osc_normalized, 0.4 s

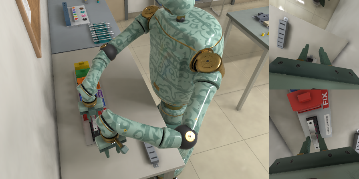R 533 27 116, 0 1 -100, -99 17 0, 26. L 531 282 183, 0 0 -100, 100 0 0, 35. Base. Camera 669 751 1039, -32 -63 -71, -89 45 0

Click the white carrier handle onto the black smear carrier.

[-0.210, 0.046, 0.346, 0.000, 0.000, 0.000, 0.53, 0.000, 0.000, 0.000, 0.000, 0.000, 0.000, 0.36, 0.000, 0.000, 0.000]
